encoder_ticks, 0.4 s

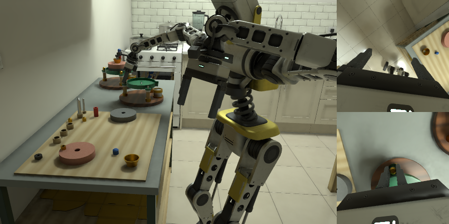R joints 57 106 -82 76 -73 48 -5, 286 -708 123, 33 -17 -93, -47 -88 -1, 18. L joints 130 67 -107 123 97 -91 -114, 396 280 311, 30 6 -95, 21 -98 0, 110. Torso joints 444. Base. Camera 776 880 575, -41 -83 -37, -90 44 2
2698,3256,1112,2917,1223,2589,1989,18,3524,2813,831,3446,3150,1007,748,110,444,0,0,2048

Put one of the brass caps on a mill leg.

2698,3256,1112,2916,1224,2589,1988,29,3524,2812,831,3446,3150,1007,748,110,444,0,0,2048
